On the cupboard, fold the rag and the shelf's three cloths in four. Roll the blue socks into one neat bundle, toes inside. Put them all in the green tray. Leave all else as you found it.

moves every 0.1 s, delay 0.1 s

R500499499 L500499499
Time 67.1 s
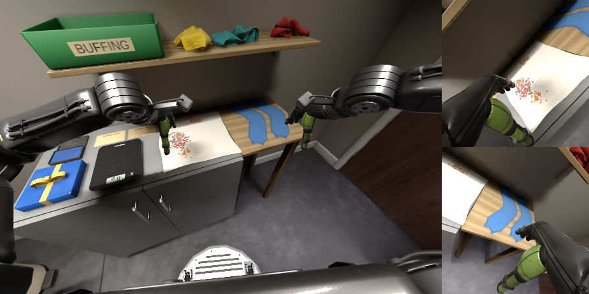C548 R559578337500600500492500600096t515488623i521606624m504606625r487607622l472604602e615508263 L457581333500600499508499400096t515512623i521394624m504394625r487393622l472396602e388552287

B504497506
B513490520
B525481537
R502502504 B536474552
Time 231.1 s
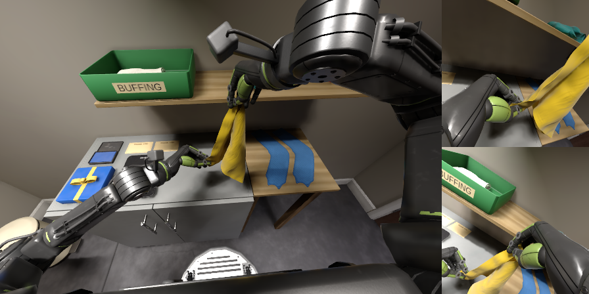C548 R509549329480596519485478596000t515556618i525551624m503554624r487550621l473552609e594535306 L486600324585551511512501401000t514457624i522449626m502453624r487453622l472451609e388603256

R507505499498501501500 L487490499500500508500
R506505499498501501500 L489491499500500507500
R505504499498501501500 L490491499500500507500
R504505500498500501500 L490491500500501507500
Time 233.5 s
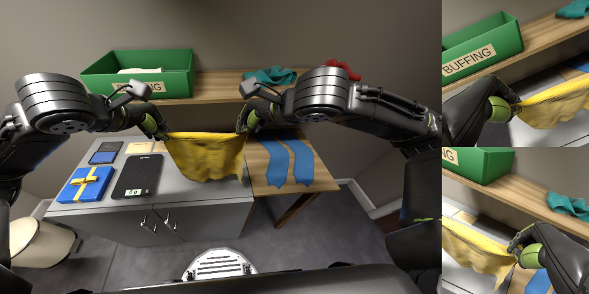C548 R515571330469595503492494600000t515556618i525551623m503554624r487550621l473552609e606552300 L460572325530595508508505400000t514456624i522449626m502453624r487453622l472451609e383566281

R500499499500500500500
hold
hold
hold
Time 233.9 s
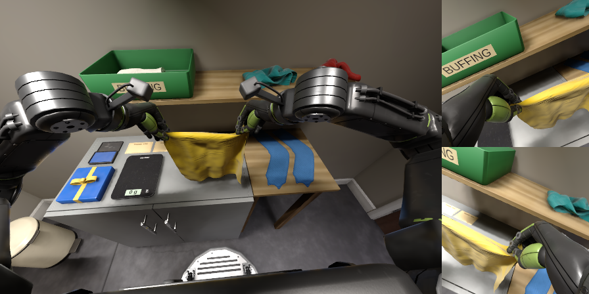C548 R515572330468595503492495600000t515556618i525551623m503554624r487550621l473552609e606552299 L460572325530595508508505400000t514456624i522449626m502453624r487453622l472451609e384566281

hold
hold
hold
hold
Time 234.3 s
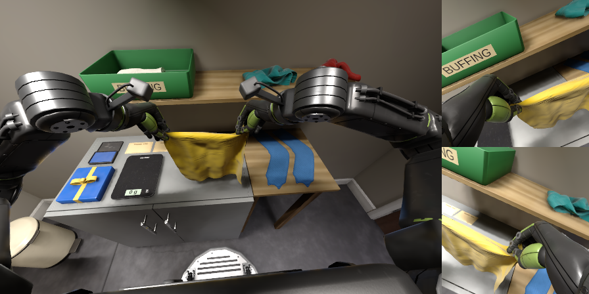C548 R515572330468595503492495600000t515556618i525551623m503554624r487550621l473552609e606552299 L460572325530595508508505400000t514456624i522449626m502453624r487453622l472451609e384566281

hold
hold
hold
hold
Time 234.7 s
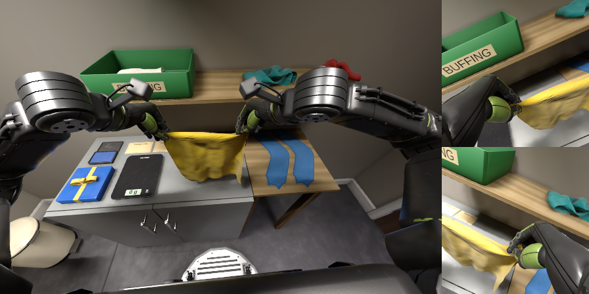C548 R515572330468595503492495600000t515556618i525551623m503554624r487550621l473552609e606552299 L460572325530595508508505400000t514456624i522449626m502453624r487453622l472451609e384566281

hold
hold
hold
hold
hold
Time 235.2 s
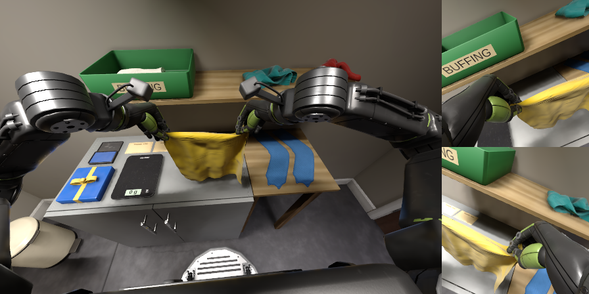C548 R515572330468595503492495600000t515556618i525551624m503554624r487550621l473552609e606552299 L460572325530595508508505400000t514456624i522449626m502453624r487453622l472451609e384566281

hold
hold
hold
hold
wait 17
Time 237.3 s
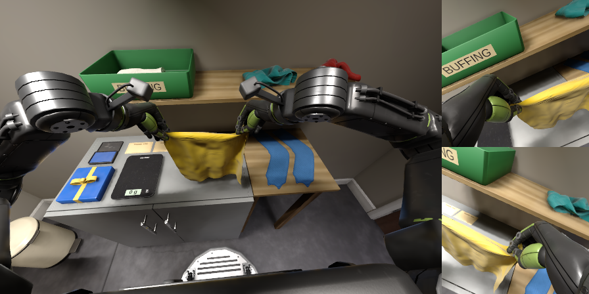C548 R515572330468595503492495600000t515556618i525551624m503554624r487550621l473552609e606552299 L460572325530595508508505400000t514456624i522449626m502453624r487453622l472451609e384566281

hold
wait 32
R501499497499500500500 L500500497499500500500
R501500495 L500501495
R501501493498500500500 L500502493498500499500
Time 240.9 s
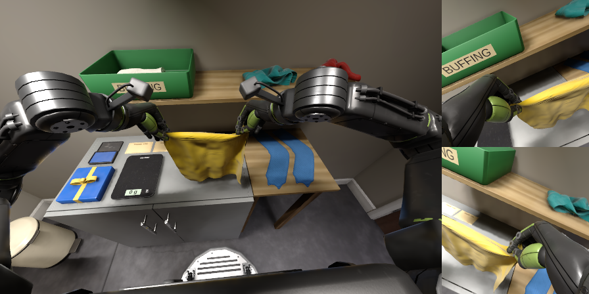C548 R515572330468595502492495600000t515556618i525551624m503554624r487550621l473552609e606552299 L460572325530595507508505400000t514456624i522449626m502453624r487453622l472451609e384566281

R502503491496500499500 L500503491496500499500
R502504489495500499500e502498500 L499505489495500500500
R502504488495500499500e502498499 L499506488495500500500
R502505488496500499500e502498497 L500507489496500499500
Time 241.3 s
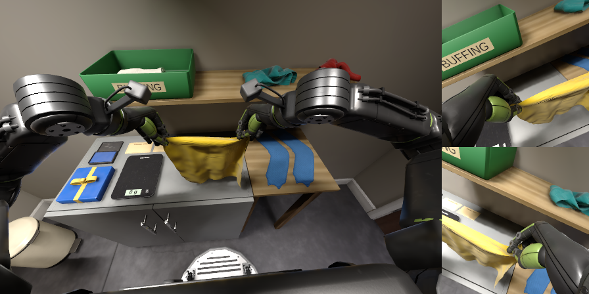C548 R516573326469595497492500600000t515556618i525551624m503554624r487550621l473552609e606552299 L460574321531595502508500400000t514456624i522448626m502453624r487453622l472451609e383566280

R502507490496501500500e502501498 L500508490496500499500e497502496
R502507492497500500500 L500508492497500500500
R501506495498500500500 L499508495
R501510499499500500500 L499512498
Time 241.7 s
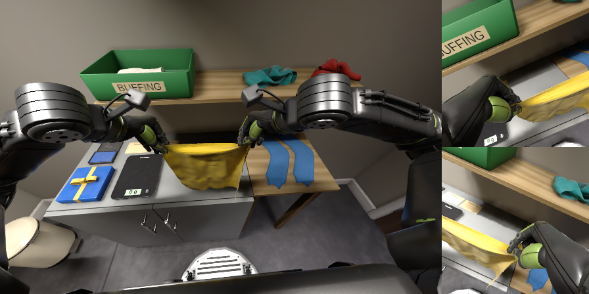C548 R517576322470595492492506599000t515556618i525551624m503554624r487550621l473552609e607552298 L460577317532595497508494401000t514456624i522448626m502453624r487453622l472451609e382567278

R500512502501500500500 L499513502
R500514505503500500500 L499514506502500500500
R500516508503500500500 L499516509504500500500
R500518510504500500500 L499517510504499501500
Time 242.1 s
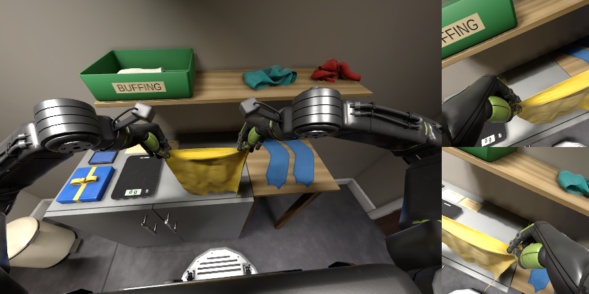C548 R516582323470595493492505600000t515556618i525551624m503554624r487550621l473552609e608555298 L460584318532595497508495400000t514456624i522448626m502453624r487453622l472451609e381570276

R500519512504500500500 L498518512504499501500
R500519513505500501500 L498519514505500500500
R499518515505501501500 L498519515505500500500
R499518517506501500500 L498518517506500501500
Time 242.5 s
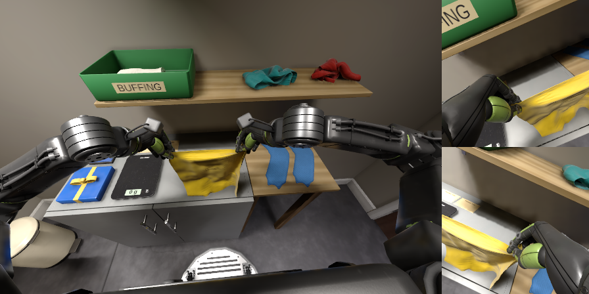C548 R516590328469595498491499600000t515556618i525551624m503554624r487550621l473552609e608561296 L459592324531595503508501400000t514456624i522448626m502453624r487453622l472451609e380575272

R499519519506500500500 L498518520507500501500
R499519521506500501500 L498519521507500501500
R499520522507500501500 L498520522507500501500
R499520522507500501500 L498520522507500500500
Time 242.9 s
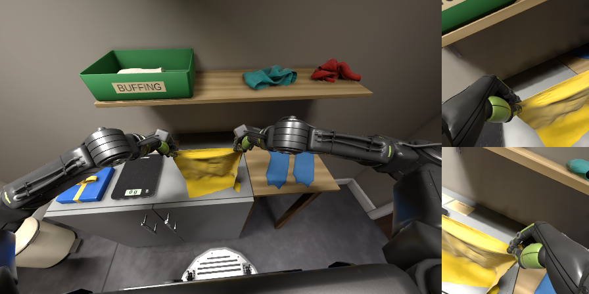C548 R515598336469595505492492599000t515556618i525551624m503554624r487550621l473552609e608566296 L459599331530595510508508401000t514456624i522449626m502453624r487453622l472451609e381580270

R498519521506500501500e496510500 L498519522506500500500
R498520520506500501500e496510500 L498520521506500501500
R499521521506500500500e496512500 L498520521506500501500
R499521520506500500500e494514500 L498521520506500500500
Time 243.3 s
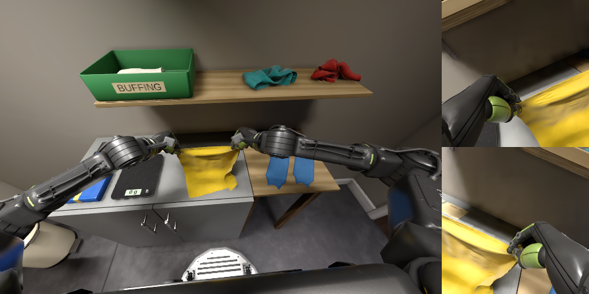C548 R514608347468594514492482598000t515556618i525551624m503554624r487550621l473552609e607571295 L458609343530594519508518402000t514456624i522449626m502453624r487453622l472451609e382586269

R499521520506500501500e494515499 L498521520506500500500
R498521520506500501500e493514500 L498520520506499501500
R498520520506501501500e493512501 L499520520506499501500
R499517519505501501500e492511502 L499518520505500500500
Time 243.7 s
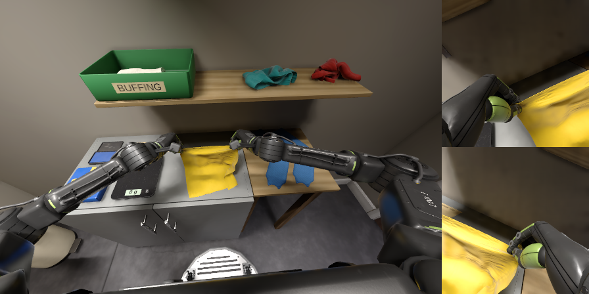C548 R514617357467592522492474596000t515556618i525551624m503554624r487550621l473552609e604577295 L457619352529592527508526404000t514456624i522449626m502453624r487453622l472451609e385591268

R499515519504500500500 L499515519504500500500
R498513518 L498512518
R498511518502500500500 L498511518502500500500
R499510519502500500500 L498510519503500500500
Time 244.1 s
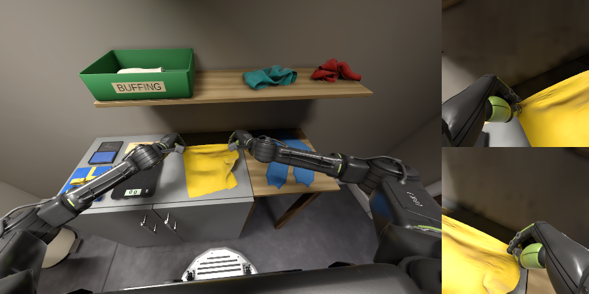C548 R513625366467591527492469595000t515556618i525551624m503554624r487550621l473552609e600581297 L456626361529590532508530405000t514456624i522449626m502453624r487453622l472451609e389595270

R499510519502500500500 L499509519e508501509
R499509517502500501500 L499508517
R499507514 L499506514501500501500
R499504510 L499504510
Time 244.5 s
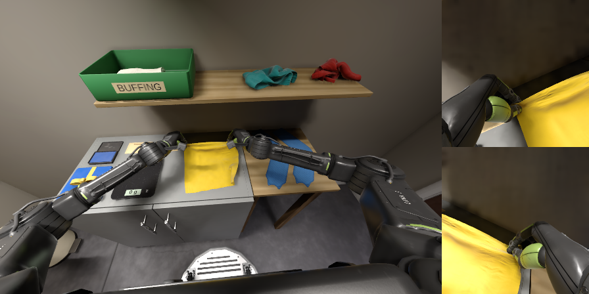C548 R512630374467590529492467594000t515556618i525551624m503554624r487550621l473552609e596584298 L456631370529590534508533406000t514456624i522449626m502453624r487453622l472451609e393596273

R499502506501500500500 L499502506501500500500
L499500502
L500499500501500500500
hold
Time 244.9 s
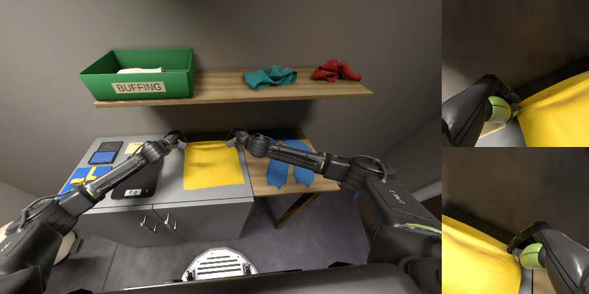C548 R512631377467590529492466594000t515556618i525551624m503554624r487550621l473552609e594585299 L455633373528590534508533406000t514456624i522449626m502453624r487453622l472451609e395596275

hold
L500499499
R500499500
hold
hold
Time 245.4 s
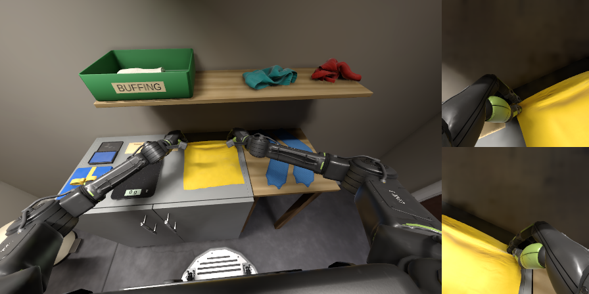C548 R512631378467589530492466594000t515556618i525551624m503554624r487550621l473552609e594585299 L455633373528589535508534406000t514456624i522449626m502453624r487453622l472451609e395596275

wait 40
R501497497501500500500 L500497497
R501494495 L501494495501500500500
R501491493502500500500 L501491493502500500500
R502488491503500500500 L501489490503500500500
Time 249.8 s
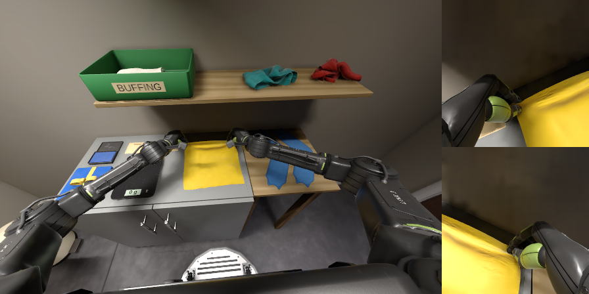C548 R512630377467589530492465593000t515556618i525551624m503553624r487550621l473552609e595585299 L455632372528589535508535406000t514456624i522449626m502453624r487453622l472451609e394596274

R502487488504500501500 L502488488504500500500
R502487487504501501500e508498495 L502488487504500500500
R502490487504500500500 L502489486504500501500
R502491487504500500500 L502491486504500501500
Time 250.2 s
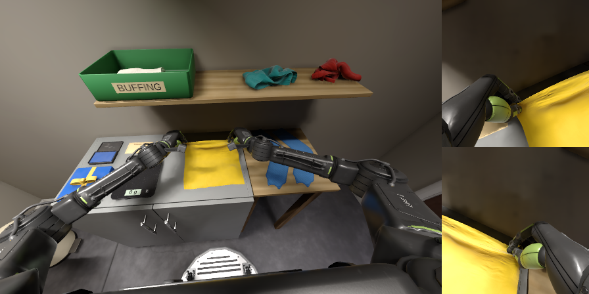C548 R513625373466587535493460592000t515556618i525551624m503553624r487550621l473552609e598585296 L456627368528587540508540408000t514456624i522449626m502453624r487453622l472451609e392597271

R502493487503500501500 L502493486503500500500
R502494486503500501500 L502495486503500500500
R503496485504500500500 L503495485504500500500
R503496485504500500500 L503496483504500500500
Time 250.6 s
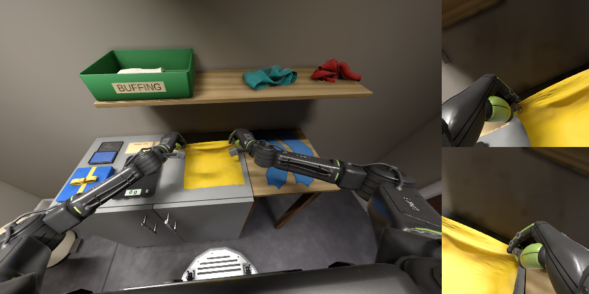C548 R514623368466585540493456589000t515556618i525551624m503553624r487550621l473552609e601585293 L457624363527585544508544410000t514456624i522449626m502453624r487453622l472451609e390599266

R502496484504500501500 L503496483504500500500
R503496483504500501500 L503497483504500500500e496503489
R503498482504500500500 L503498482504500501500
R502498482504500500500e506502492 L503499481505500501500
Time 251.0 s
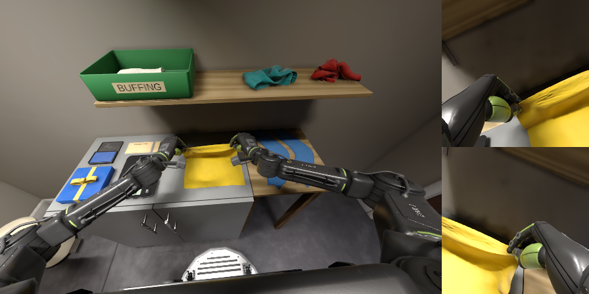C548 R515621361466582545494450586000t515556618i525551624m503553624r487550621l473552609e605588289 L458622355527582550508550414000t515456624i522449626m502453624r487453622l472451609e389601261

R503500482504500501500 L503500481505500500500
R503502481504499501500 L503502480504500500500
R503504480505500500500 L503504478505500500500
R504505479505500500500 L504506478505500500500
